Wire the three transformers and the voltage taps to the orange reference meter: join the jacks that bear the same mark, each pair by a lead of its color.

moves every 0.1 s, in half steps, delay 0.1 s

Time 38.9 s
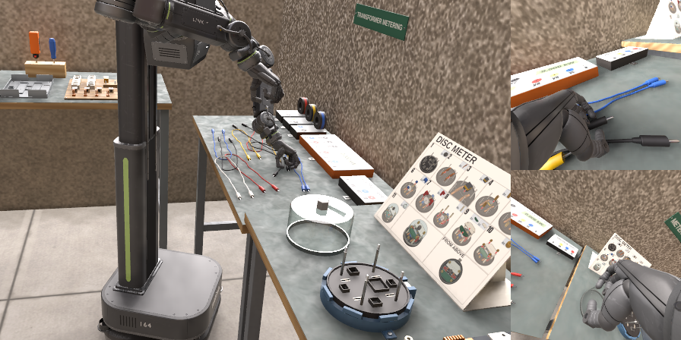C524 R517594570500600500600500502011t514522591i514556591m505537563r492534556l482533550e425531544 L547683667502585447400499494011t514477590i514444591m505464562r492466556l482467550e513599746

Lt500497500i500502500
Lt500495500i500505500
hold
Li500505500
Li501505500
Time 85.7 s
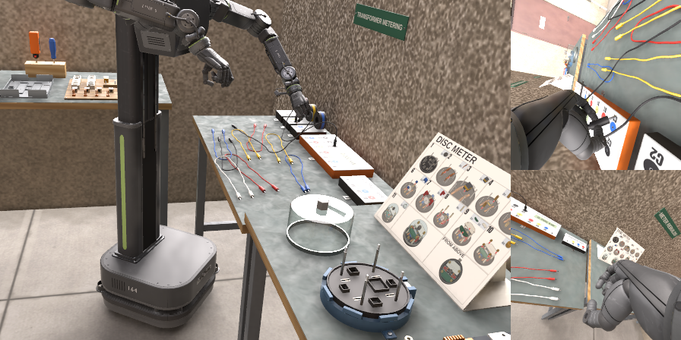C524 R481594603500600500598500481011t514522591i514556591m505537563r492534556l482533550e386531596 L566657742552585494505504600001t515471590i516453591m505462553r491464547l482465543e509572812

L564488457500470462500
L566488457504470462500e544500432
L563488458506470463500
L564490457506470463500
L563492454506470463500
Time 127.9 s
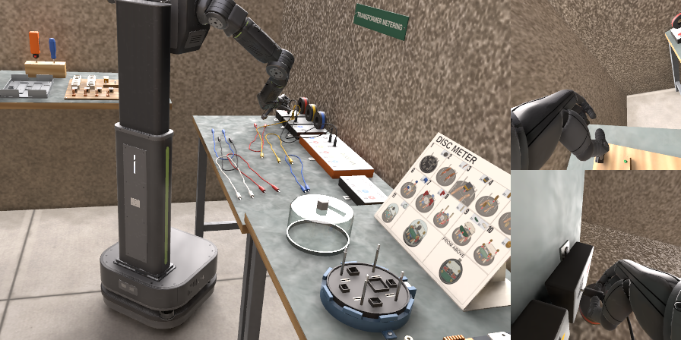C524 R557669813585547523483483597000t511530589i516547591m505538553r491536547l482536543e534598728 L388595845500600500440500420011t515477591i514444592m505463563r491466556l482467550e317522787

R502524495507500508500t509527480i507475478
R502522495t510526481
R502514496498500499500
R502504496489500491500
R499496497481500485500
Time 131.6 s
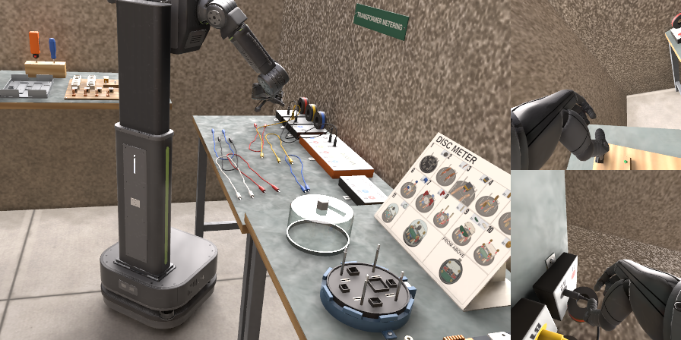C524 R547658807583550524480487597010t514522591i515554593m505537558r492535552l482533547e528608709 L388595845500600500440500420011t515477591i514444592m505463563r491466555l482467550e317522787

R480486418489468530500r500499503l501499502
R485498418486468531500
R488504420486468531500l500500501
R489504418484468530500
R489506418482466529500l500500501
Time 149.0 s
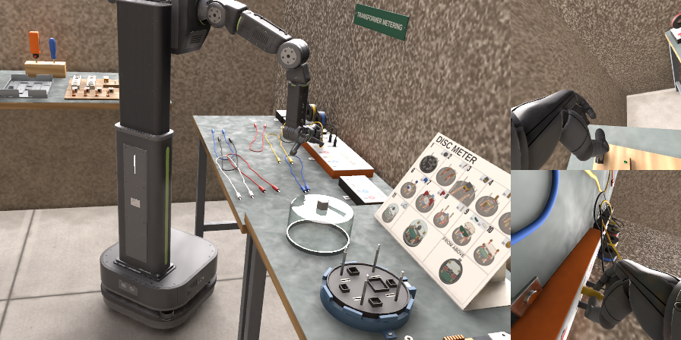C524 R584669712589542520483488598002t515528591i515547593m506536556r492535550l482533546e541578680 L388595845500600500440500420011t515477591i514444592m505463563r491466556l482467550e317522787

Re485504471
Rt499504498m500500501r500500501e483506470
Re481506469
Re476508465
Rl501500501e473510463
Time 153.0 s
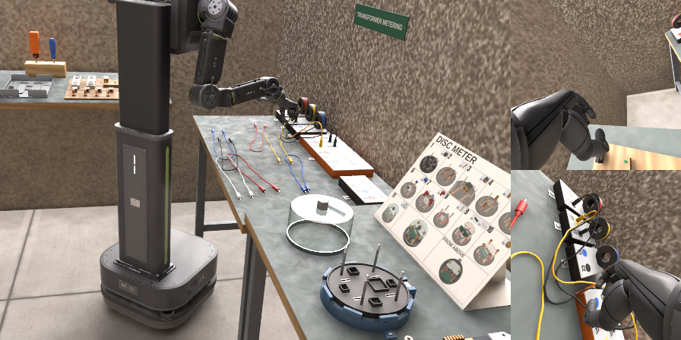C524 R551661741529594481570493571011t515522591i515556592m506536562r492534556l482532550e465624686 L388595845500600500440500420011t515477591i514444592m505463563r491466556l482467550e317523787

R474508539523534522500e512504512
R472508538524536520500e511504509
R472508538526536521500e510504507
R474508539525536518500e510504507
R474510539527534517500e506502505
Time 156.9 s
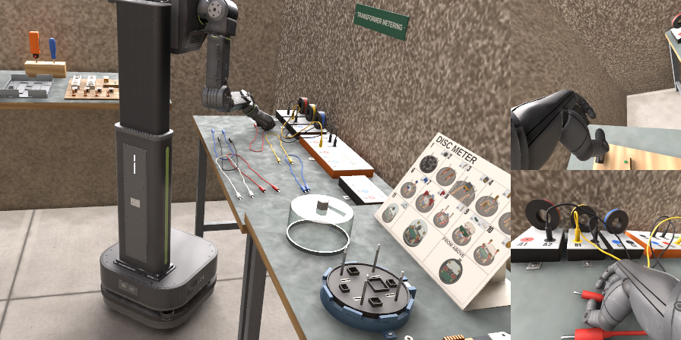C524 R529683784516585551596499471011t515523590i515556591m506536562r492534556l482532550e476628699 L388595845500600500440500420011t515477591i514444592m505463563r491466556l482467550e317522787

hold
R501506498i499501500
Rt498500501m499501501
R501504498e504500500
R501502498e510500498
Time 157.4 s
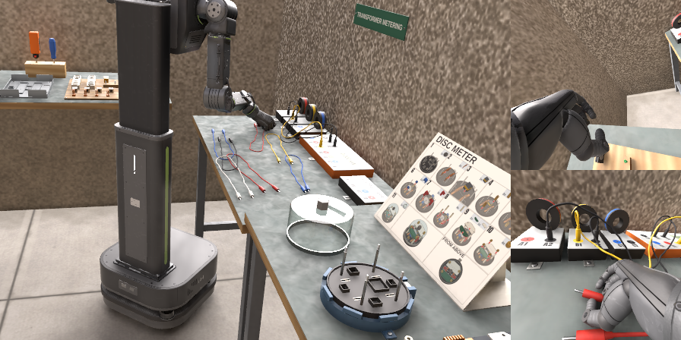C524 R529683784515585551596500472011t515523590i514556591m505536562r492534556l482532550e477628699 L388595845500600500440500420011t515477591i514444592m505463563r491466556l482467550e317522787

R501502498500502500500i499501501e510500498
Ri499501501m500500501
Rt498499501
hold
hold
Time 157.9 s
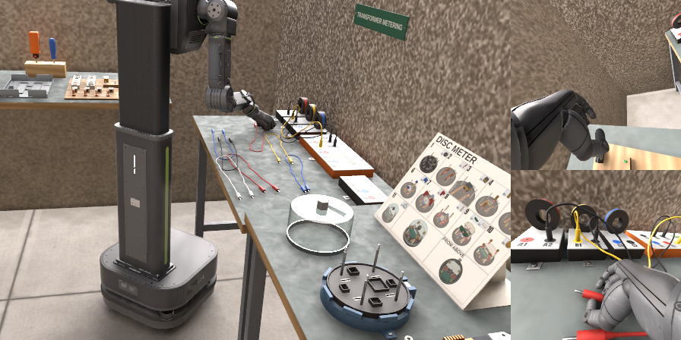C524 R529683784516585551596500471011t515523590i514556591m505537562r492534556l482532550e478628698 L388595845500600500440500420011t515477591i514444592m505463563r491466556l482467550e317523787

Rm501500501
Rt500505500i501495500
Rm501500500
Ri501495500
Rt499498500i500495500m499500500
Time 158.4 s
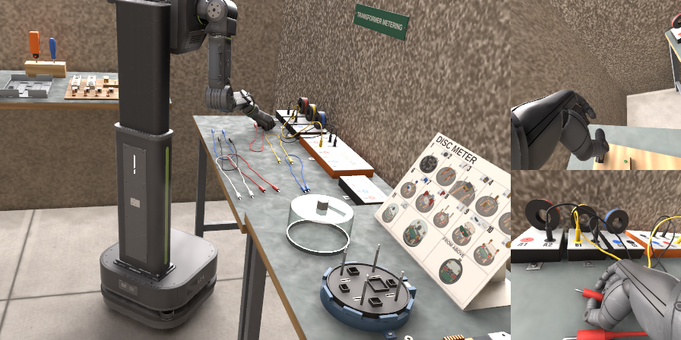C524 R529683784516585551596500471007t515525591i515553592m506537563r492534556l482532550e478628698 L388595845500600500440500420011t515477591i514444592m505463563r491466555l482467550e317522787

Rt499497500i500495500
Ri500495500
Ri500495500
Ri500495500
Rt499500500i500499500
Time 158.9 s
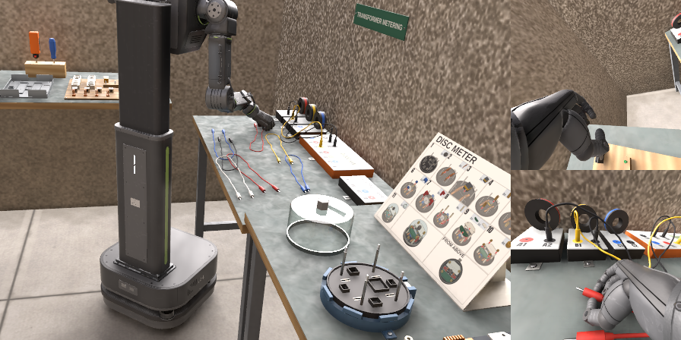C524 R530683784516585551596499471005t515524590i515547592m505537563r492534556l482532550e479628698 L388595845500600500440500420011t515477591i514444592m505463563r491466556l482467550e317522787

Rt500504499i501497498m500500499r500500499
Rt500508498i501494496m500500497r500500497l501500498
Rt500509497i501492495
R501496498t500509497m500500497
R502488496i502492496m500500497r500500498l501500498e510498493
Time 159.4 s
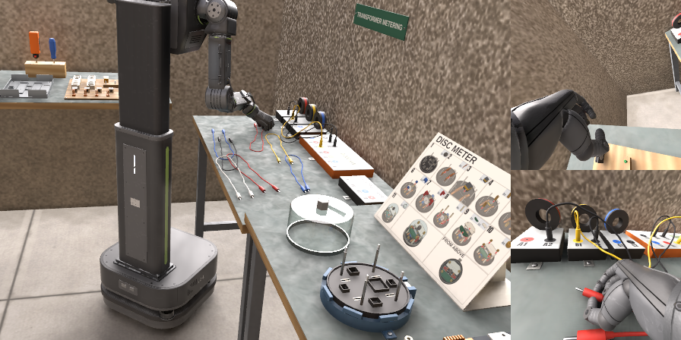C524 R529683784516585551596499471002t515526590i516545591m505537560r492534553l483532548e478628698 L388595845500600500440500420011t515477591i514444592m505463563r491466556l482467550e317522787

R502476496t500507498i501493497r500500498e521496488
R500464496t501504498i501495498m500500497r500500498l500500498e532494482
R499456497t501503499i499496498r500500498l500500498e532494484
R499452497m500500498e522494486
R501460498r500501498l500501499
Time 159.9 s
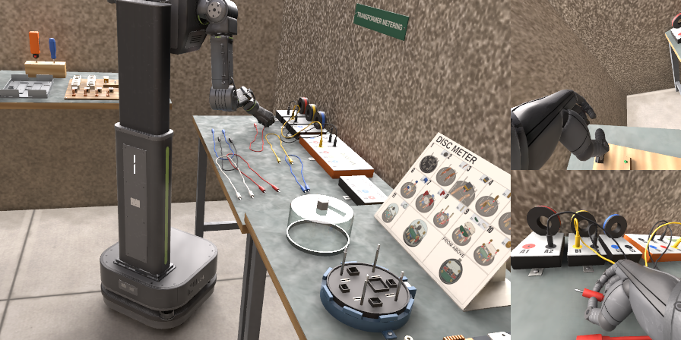C524 R529678784516585551596499471002t515526590i516546592m505537556r492533551l483532546e483627696 L388595845500600500440500420011t515477591i514444592m505463563r491466556l482467550e317522787

R501476498
hold
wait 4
R498500499
hold
hold
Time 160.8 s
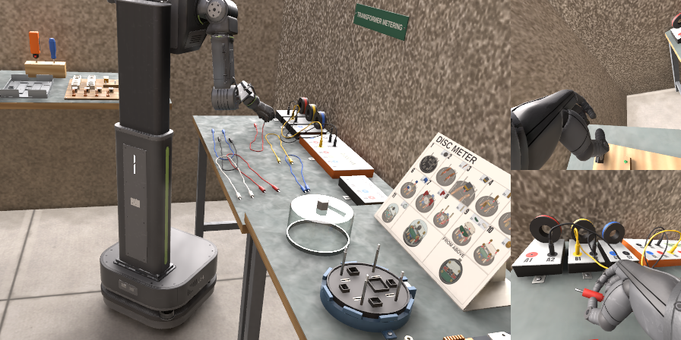C524 R529673784516585551596500471003t514526591i516546592m505537555r492534549l482533545e484627695 L388595845500600500440500420011t515477591i514444592m505463563r491466555l482467550e317522787

hold
R509492491495492502500t501505498i501494497r499501500l500501500
R516486485489484504500t501507496i501492495m500501499r499501499l500501499
R527478475480476504500
R533474471477470503500t501509497i501491495m500501498l500501499
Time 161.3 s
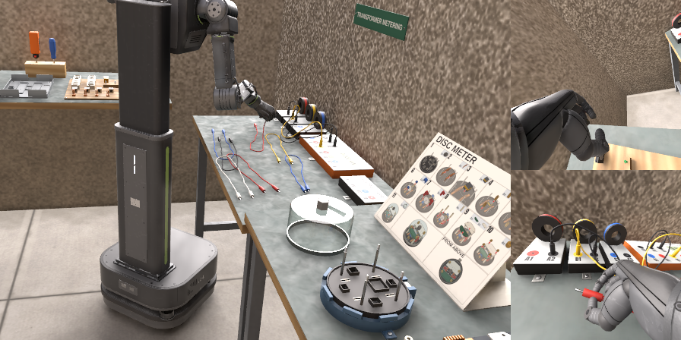C524 R530672782512587548597500476002t515526590i516545592m505537555r491535549l482534544e486626694 L388595845500600500440500420011t515477591i514444592m505463563r491466556l482467550e317522787

R535474467473466501500r500501499l500501499
R535476467471464500500
R535478466471462500500
R535478466470464499500e577462471
R535480466470464497500
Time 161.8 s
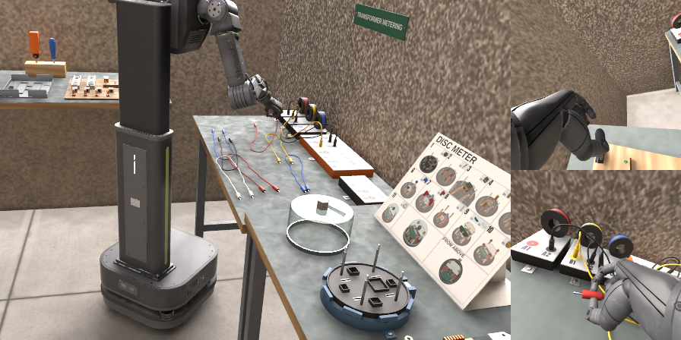C524 R537667775501595531600498502002t513526591i520544592m505538553r491536547l482535543e499621687 L388595845500600500440500420011t515477591i514444592m505463563r491466556l482467550e317522787

R535482467471464496500t503509496r500500499
R535484467472464494500
R533484467473464492500
R533484467474464490500
R533486467473464488500
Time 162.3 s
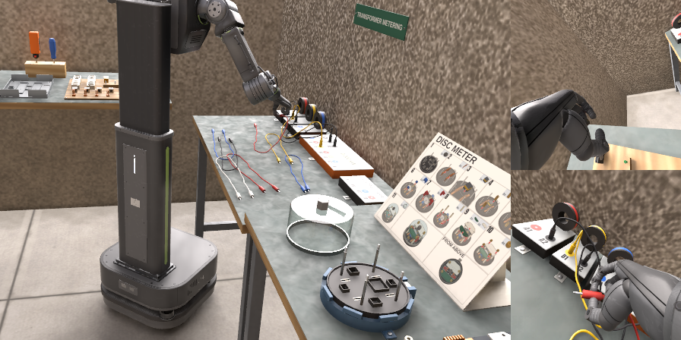C524 R545664768500599510596497529002t514526591i520544592m505538553r492536547l482535543e513612682 L388595845500600500440500420011t515477591i514444592m505463563r491466556l482467550e317522787

R533486467473464488500t504509495i498491494
R531486466474464486500
R531486466476464485500
R531488466477464483500i501492496e544442481
R531488466478464481500
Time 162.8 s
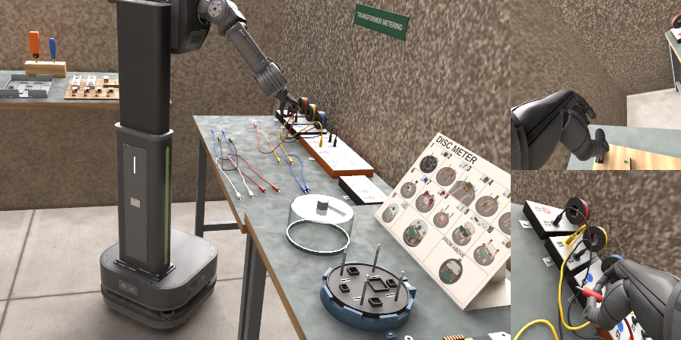C524 R552661760510599492584496554003t517526591i516545592m505538553r492536547l482535543e524602677 L388595845500600500440500420011t515477591i514444592m505463563r491466555l482467550e317522787

R529488465478464481500
R530490463479464479500
R530490463481464478500
R530490463482464476500
R530488463485464475500t500509497
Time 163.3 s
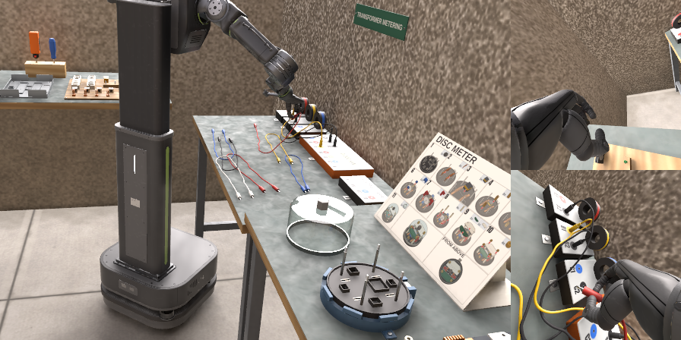C524 R559659753529594482565495575002t517526590i516545593m505538553r492536547l482535543e531589674 L388595845500600500440500420011t515477591i514444592m505463563r491466555l482467550e317522787

R530490463485464475500
R530490463486464474500
R530490463486466472500
R529490460489466471500
R529490460491464472500e518442495
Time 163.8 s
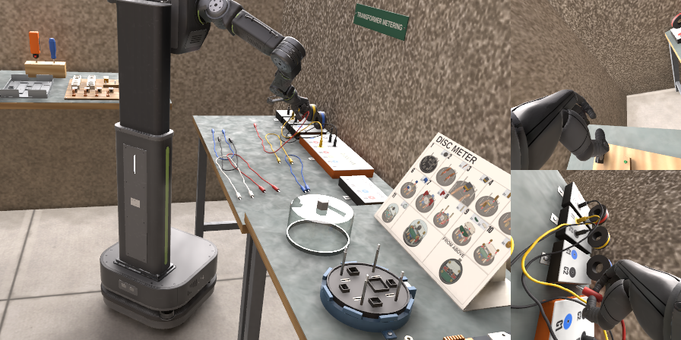C524 R567656745551584482542493591002t517526591i516545593m505538553r492536547l482535543e536577670 L388595845500600500440500420011t515477591i514444592m505463563r491466556l482467550e317522787

R529490460493464473500t499508497i502491494e518444499
R529492460494464471500e515450500
R529492460495464472500e506464496
R530492463498464471500e488484477
R531492461498464471500e463508450
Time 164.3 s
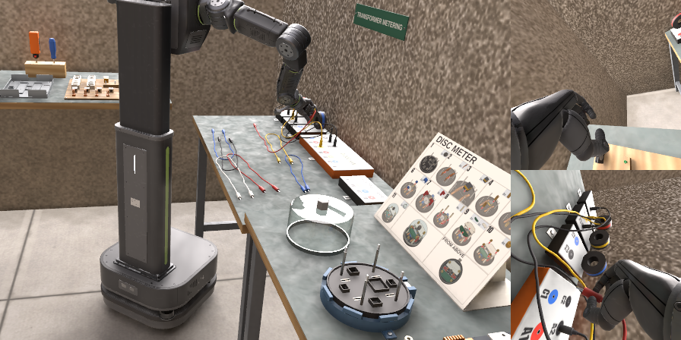C524 R574654737571570495514492599003t516526591i516545592m505538553r492536547l482535543e539566670 L388595845500600500440500420011t515477591i514444592m505463563r491466556l482467550e317522787

R531492457501466470500e447528438
R531498455502466468500t499510496i502489493e448532445
R527522460504470473500t500512494i503488491e467542476
R521550468503476479500t500514493i503486490
R512566483501484487500t500509496i501491493m500500499
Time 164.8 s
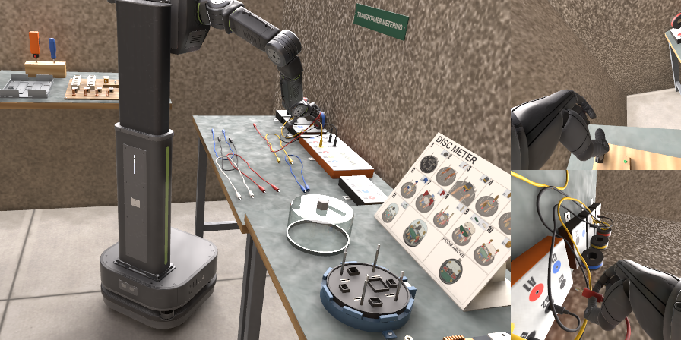C524 R581655729583554515488491599002t515526591i516545592m505538553r492536547l482535543e531570660 L388595845500600500440500420011t515477591i514444592m505463563r491466556l482467550e317522787

R505566494501492494500i502490494
R497546497t501511495i502489492
R494524493t502513494i501487491
R491506487t502515493i502486491m500500501
R489500480t501511495i502490494
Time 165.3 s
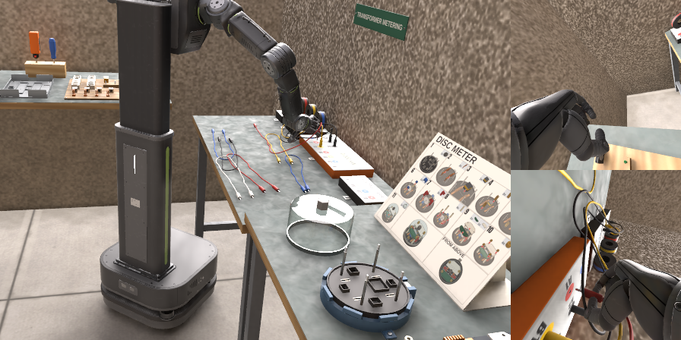C524 R582665727584550519483491598002t515526591i516545592m505538552r492536547l482535543e528581662 L388595845500600500440500420011t515477591i514444592m505463563r491466556l482467550e317522787

R489498475t501509496i502491495
R490500474
R492498483
R496500494
R500498504
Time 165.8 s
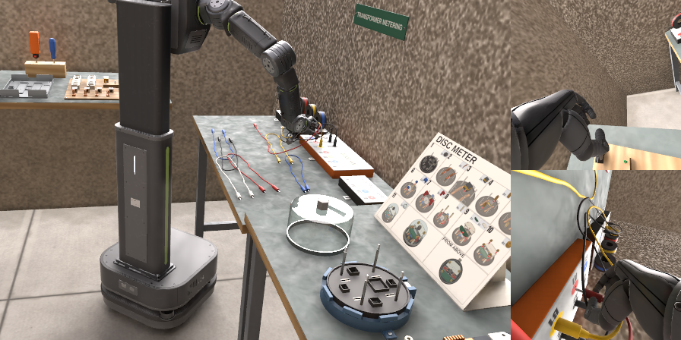C524 R580666723584550519483491598002t515526591i516545592m505538553r492536547l482535543e528579661 L388595845500600500440500420011t515477591i514444592m505463563r491466556l482467550e317522787

R503498508
hold
R501498503
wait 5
R497498501
hold
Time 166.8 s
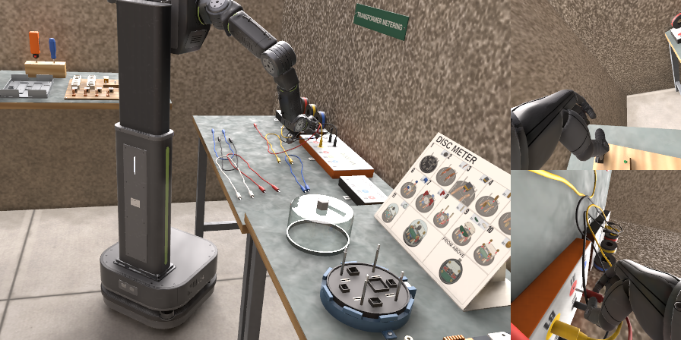C524 R581665724584550519483491598002t515526591i516545592m505538553r492536547l482535543e528580661 L388595845500600500440500420011t515477591i514444592m505463563r491466556l482467550e317522787

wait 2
R500500500
R499500502
R499502502
hold
R500504500
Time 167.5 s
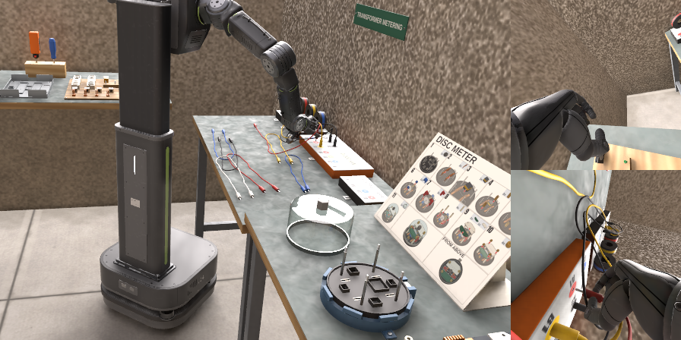C524 R581665725584550519483491598002t515526591i516545592m505538553r492536547l482535543e528580661 L388595845500600500440500420011t515477591i514444592m505463563r491466556l482467550e317522787

R500506500
R500508500
R499508497
R499506497
hold
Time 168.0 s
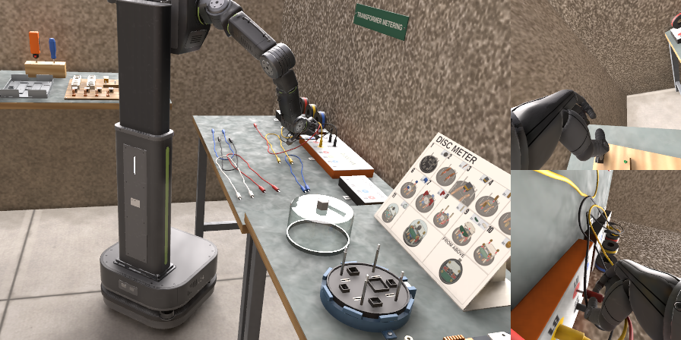C524 R581667725584550519483491598003t514526591i516545592m505538553r492536547l482535543e527582662 L388595845500600500440500420011t515477591i514444592m505463563r491466556l482467550e317522787

hold
hold
R500500500496500500500t502513494i503487492
R499502502492500499500t502516492i503485490
R499504502
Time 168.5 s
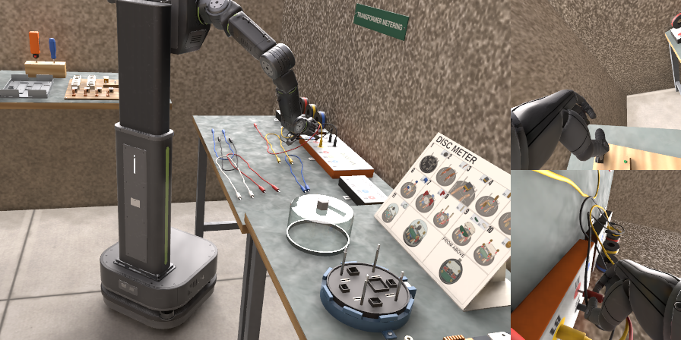C524 R581667725584551519483492598002t514526591i516545592m505538553r492536547l482535543e527582662 L388595845500600500440500420011t515477591i514444592m505463563r491466556l482467550e317522787

R500508500499500502500
R501514498506500505500t503518491i504484488
R502518496512500512500t503521488i504481485
R502520496517500516500t504523486i505479483
R502522496519500517500t505526483i506478480
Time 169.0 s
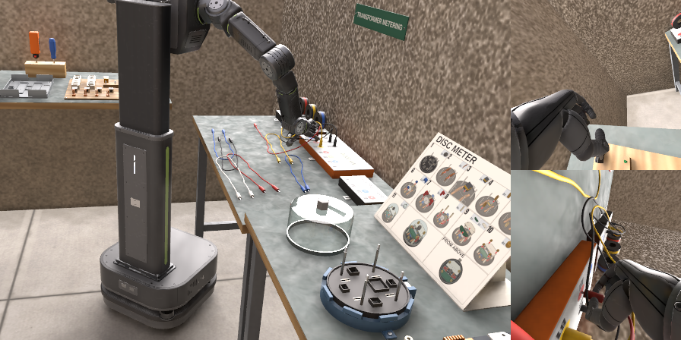C524 R581669725583553520483489598002t512526590i516545592m505538553r492536547l482535543e527583663 L388595845500600500440500420011t515477591i514444592m505463563r491466556l482467550e317522787

R502522496514500513500t507528481i507476477
R501520498507500508500t508530478i507474474
R499518497
R501514498499500502500t509528479
R500504500490500493500
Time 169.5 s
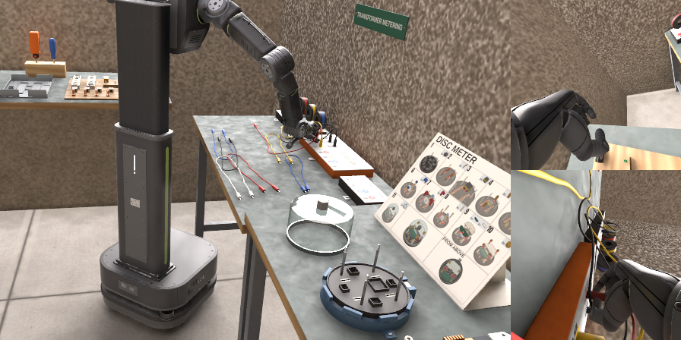C524 R581671725579556524484481597000t509529589i516545592m505538553r492536547l482535543e528585665 L387595845500600500440500420011t515477591i514444592m505463563r491466556l482467550e317522787

R499496502481500485500
R498494504482500485500
hold
R497496501
hold
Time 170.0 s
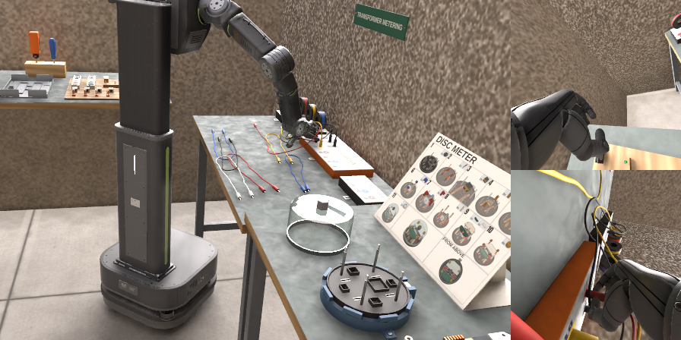C524 R581671725583553519483490598000t511529590i516545592m505538553r492536547l482535543e527584663 L388595845500600500440500420011t515477591i514444592m505463563r491466556l482467550e317522787

hold
Rt508527479i507474475
Rt507524484i506476480m500500499r500501499l500500499
R497494501t506520488i505480485
R497492501t505516492i503483489m500501498
R500490500t504511495i502487493
Rt504509496i502490494
R500492500t503508497i501491495m500499501
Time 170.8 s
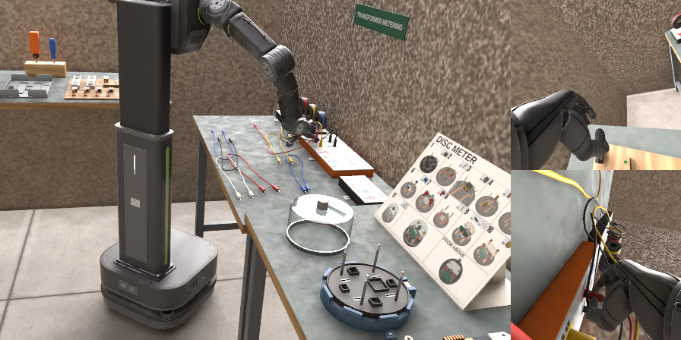C524 R581670725583553519483490598002t513526591i516545593m505539551r492537546l481535542e527584663 L388595845500600500440500420011t515477591i514444592m505463563r491466556l482467550e317522787

Rt502508497i501492495r500500501
Rt501508497i501493496m500499502l501500501
Rt500507497m500500502r500499502
Ri499494496m500500502r500499502l501499502
R496496498m500499502l500499501
R486494496t500504498i498497497m500499503r500500501l500499502
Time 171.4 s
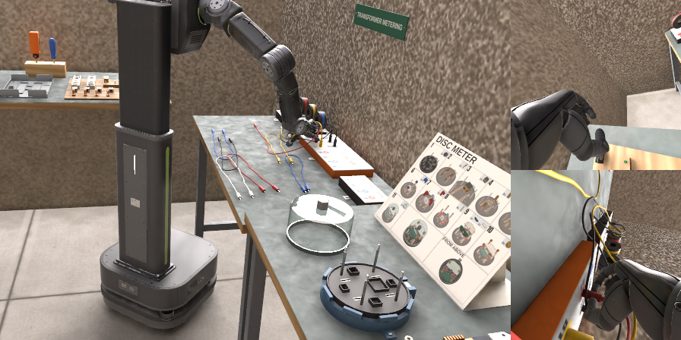C524 R581670725583553519483490598003t514525592i518545593m505538554r492536548l482535543e527583663 L388595845500600500440500420011t515477591i514444592m505463563r491466555l482467550e317522787

R473486492t500500498i498505498m500500505r500500502l500499503
R457464489t500497500i499510499m500500505r500498505l500499505
R444444488499502502500i499511499m500500502r500499503e498442466
R438436500498510510500t500497500m500500502l501499503
R437442517495520520500m500500503r500500502l500500501e449478444
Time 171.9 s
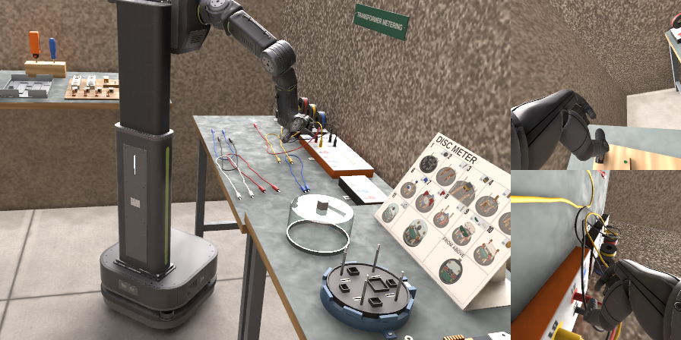C524 R575664723583553519484490598009t514524591i515553592m505537559r492534552l482533548e527577659 L388595845500600500440500420011t515477591i514444592m505463563r491466556l482467550e317522787

R445458534496526527500l500500501e441508451
R452476542498528532500l500500501e472512480
R457490546500528533500r500500502
R460502545499530535500
R462506544501530536500
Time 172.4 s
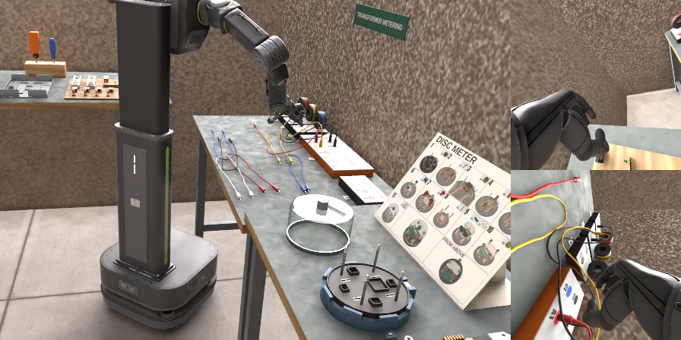C524 R563657729573568504503491600012t514522590i515557591m505537562r492534554l482533550e522575653 L388595845500600500440500420011t515477591i514444592m505463563r491466556l482467550e317522787

R463506543501532536500
R463506543503532537500
R462506540506532536500
R462506540508532535500
R464508541511532534500
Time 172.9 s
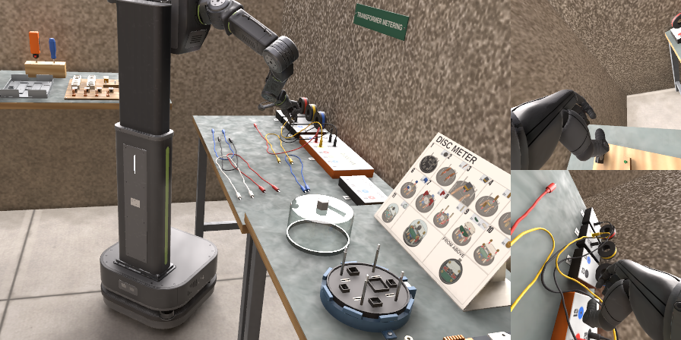C524 R555659739552585490529494596012t514522590i515557591m505537562r492534556l482533550e529576661 L388595845500600500440500420011t515477591i514444592m505463563r491466556l482467550e317522787

R464508541514532533500e497540521
R464508541514530533500e492542518
R464508541516530532500e486546516
R464508541516532532500
R463508538519532531500
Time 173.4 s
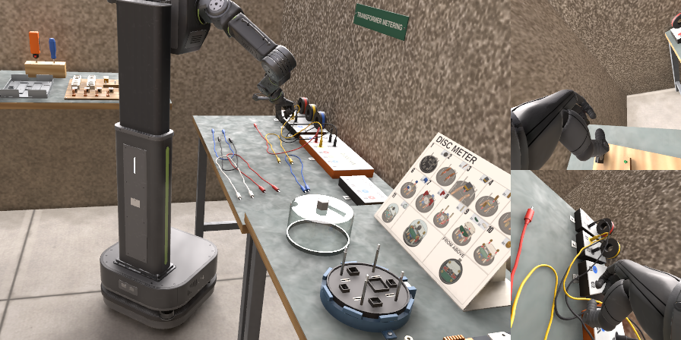C524 R546661748527596489552495585012t514522590i515557591m505537562r492534556l482533550e528585665 L388595845500600500440500420011t515477591i514444592m505463563r491466555l482467550e317522787

R463508538520532529500
R464510536522532528500
R464510536523532526500
R464510536524532524500
R464510536525532522500
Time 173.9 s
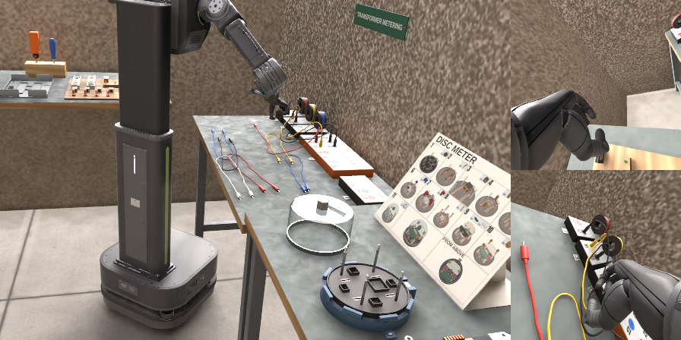C524 R538663757505600500572497570012t514522590i515557591m505537562r492534556l482533550e521597668 L388595845500600500440500420011t515477591i514444592m505463563r491466556l482467550e317522787

R464510536528534521500
R462510535528534521500
R462512535528532520500
R462512535529532518500e430546514
R462512535530532516500
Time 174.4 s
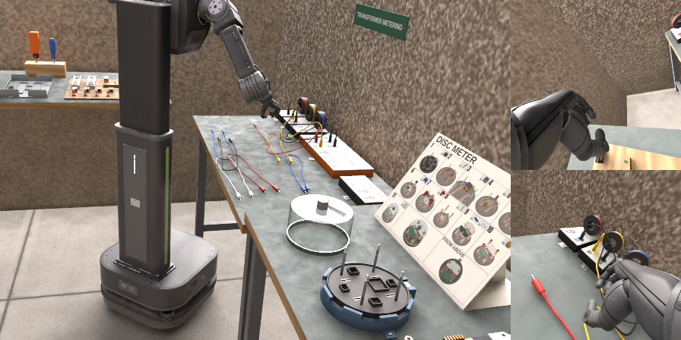C524 R529666765491598520587498549012t514522590i515557591m505537562r492534556l482533550e508609670 L388595845500600500440500420011t515477591i514444592m505463563r491466556l482467550e317522787

R460512535531532514500
R460514535531532514500
R462520531530532511500
R471530526524526509500
R479538517518518504500
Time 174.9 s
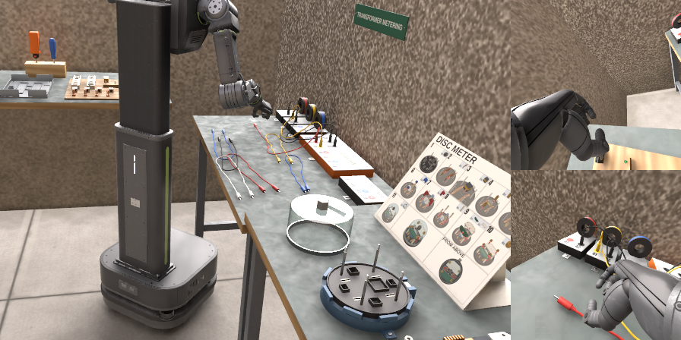C524 R521669774488589544596500527012t514522590i515557591m505537562r492534556l482533550e490619675 L388595845500600500440500420011t515477591i514444592m505463563r491466556l482467550e317522787

R490532508510510502500
hold
hold
R501500498
hold
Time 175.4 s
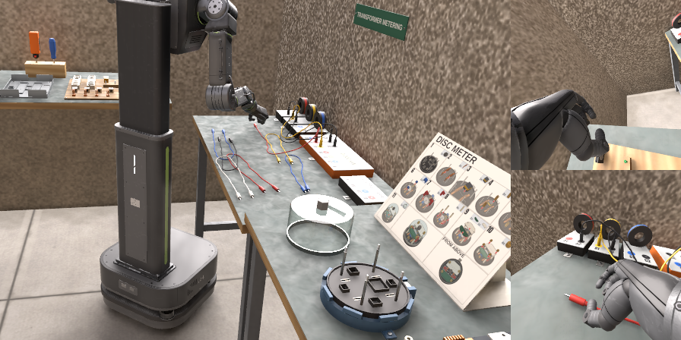C524 R518674777490585552598500518012t514522590i515557591m505537562r492534556l482533550e480622678 L388595845500600500440500420011t515477591i514444592m505463563r491466556l482467550e317522787

R499502502
R495518515
R493538530500502500500e492516538
R491552533e498516543
R494552528e509512537
R495536515e512506523
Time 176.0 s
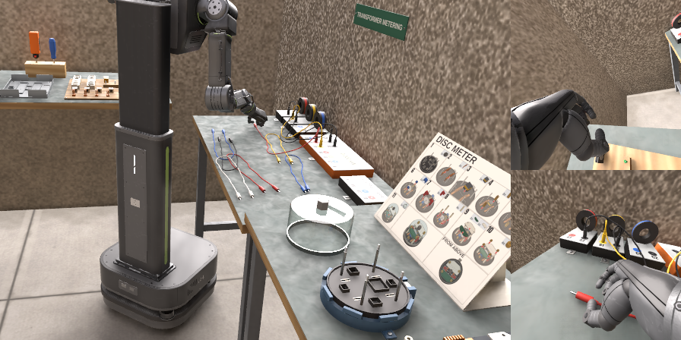C524 R517679781491585552598500518012t514522590i515557591m505537562r492534556l482533550e479624683 L388595845500600500440500420011t515477591i514444592m505463563r491466556l482467550e317522787

R498518505e507504510
Re504502502
hold
hold
Ri499499501m500499501
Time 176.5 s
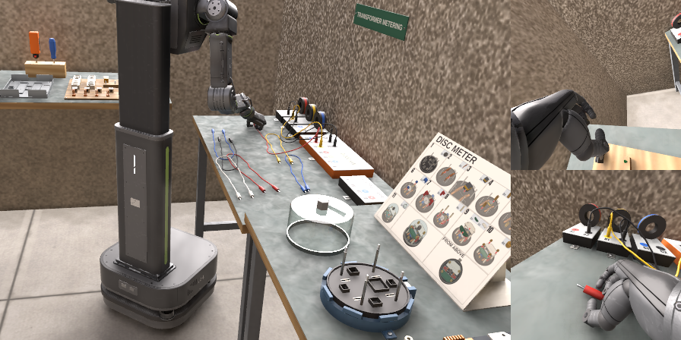C524 R516683783491585552598500517011t515523590i515557591m505537562r492534556l482533550e481625686 L388595845500600500440500420011t515477591i514444592m505463563r491466556l482467550e317522787

Rt500502501i500498501
Rt500504500i500495500m500500501
hold
Rt500503500i501495500
Ri500495500
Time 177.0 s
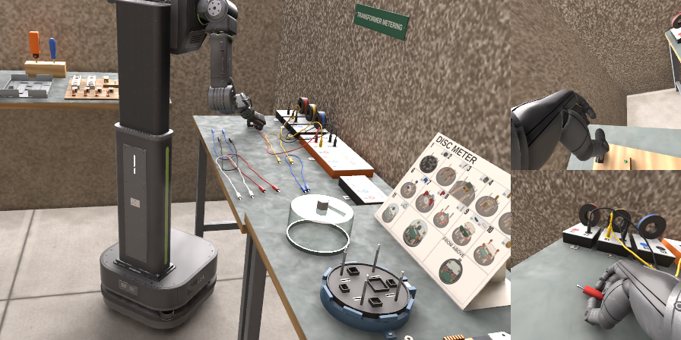C524 R516683783491585552598500517006t515525590i515553591m505536562r492534556l482533550e481625686 L388595845500600500440500420011t515477591i514444592m505463563r491466555l482467550e317522787

Rt499502500
Rt499502500i500495500
Rt499499500i500499500
Rt500502498i501496498m500500499r500500499l500500499
Rt500506497i501494496m500500497r500500497l501500498
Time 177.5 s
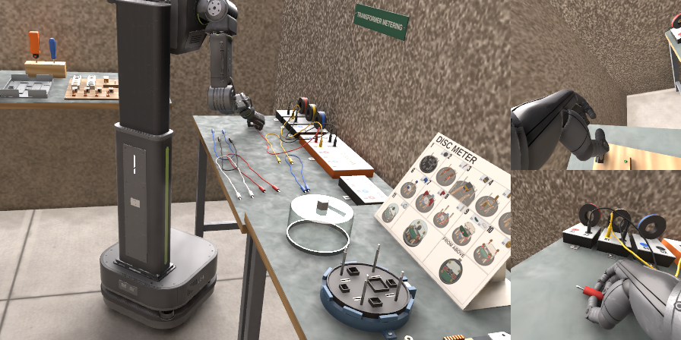C524 R516683783491585552598500517003t515527590i515549592m505536562r492534556l482533550e481625686 L388595845500600500440500420011t515477591i514444592m505463563r491466556l482467550e317522787

Rt500507497i501493496
R502492496t500508497i501493497m500500497l501500498
R502482496m500500497r500500498l501500498
R503468497t501507498i501494498r500500498
R501460498t501504499i501497499m500500497r500500498l500500498
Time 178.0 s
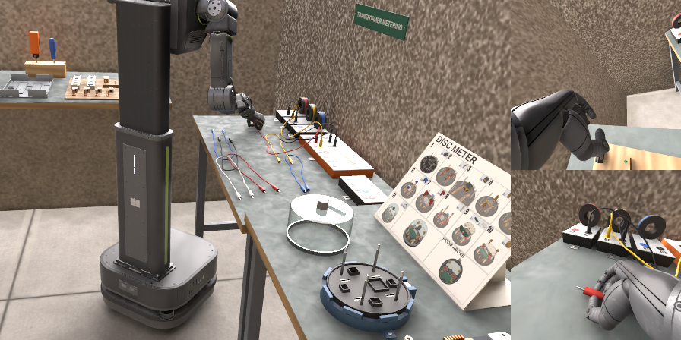C524 R516683783491585552598500517001t514528590i516547591m505537558r492534552l483533548e481625685 L388595845500600500440500420011t515477591i514444592m505463563r491466556l482467550e317522787

R501454498t501503499r500500498l500500498
R501454498m500501498r500500498
R501468498l500501499
R501484498r499501499
hold
